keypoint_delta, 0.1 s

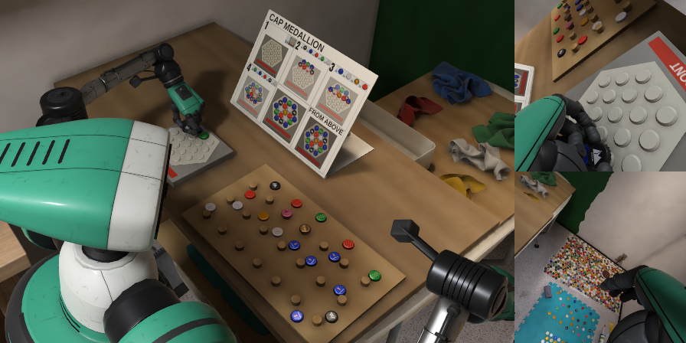R 297 689 410, 0 100 0, 82 0 57, 96, tips 15 -12 123, 21 106 124, 4 106 125, -13 107 122, -28 104 102. L -195 1021 1205, -1 100 0, -72 -1 70, 13, tips 17 -27 107, 18 -65 108, 6 -44 67, -10 -41 59, -22 -41 54. Base. Camera 1914, 0 70 71, 100 0 0

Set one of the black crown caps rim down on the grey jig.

R500500500 L499501502508500492490500510t500497498i501505498m500500501r500500500l500500500 B500500500
